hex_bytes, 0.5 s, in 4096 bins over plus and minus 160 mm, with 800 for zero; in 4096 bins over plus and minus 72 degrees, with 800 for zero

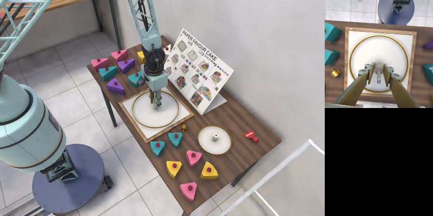R -37 903 708, 0 100 0, -50 0 87, 34. Base. Camera 971, 0 80 60, 100 0 0

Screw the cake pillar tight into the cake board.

8028027FE8028004BBCF2800800800
